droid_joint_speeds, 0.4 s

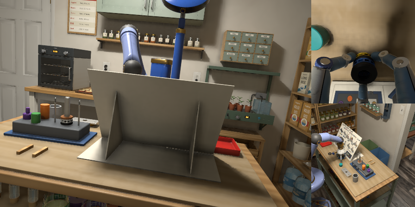R joints 11 24 45 110 -20 55 -38, 438 178 26, 0 0 -100, 16 99 0, 36, tips 0 -24 146, 23 13 147, -23 13 146. Torso joints 499. Base. Camera 1144 658 313, -87 -45 -18, -47 88 11

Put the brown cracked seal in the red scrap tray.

[-0.01, 0.02, -0.01, 0.00, -0.01, -0.02, 0.01, 0.85, 0.000, -0.005, 0.002, 0.005, 0.003, 0.002, -0.008, 0.005, 0.003, 0.000, 0.000, 0.000, 0.000]
